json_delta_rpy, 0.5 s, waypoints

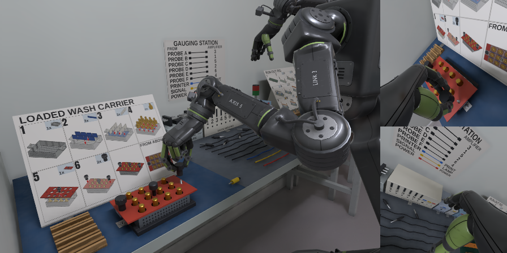R 423 51 363, 0 0 -100, 100 0 0, 96, tips 15 -12 123, 21 106 124, 4 106 125, -13 107 122, -28 104 102. L 141 557 102, 0 -1 -100, -1 -100 1, 20, tips 15 -29 124, 24 -63 125, 6 -65 125, -10 -42 56, -22 -42 51. Base. Camera -444 750 394, 89 -36 -29, -39 -92 -6

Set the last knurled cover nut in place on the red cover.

{"right": {"position": {"x": 0.4, "y": 0.1, "z": -0.1}}, "left": {"position": {"x": -4.7, "y": 3.7, "z": -2.4}, "rotation": {"roll": 0.5, "pitch": -0.1, "yaw": 0.8}, "grip": 0.06, "thumb": {"thumb_x": 1.0, "thumb_y": -16.7, "thumb_z": -5.2}, "index": {"index_x": -1.3, "index_y": 7.3, "index_z": -2.2}, "middle": {"middle_x": -0.2, "middle_y": 9.0, "middle_z": -3.7}, "ring": {"ring_x": -0.1, "ring_y": 0.2, "ring_z": 0.0}, "little": {"little_x": 0.4, "little_y": 0.3, "little_z": 0.3}}}
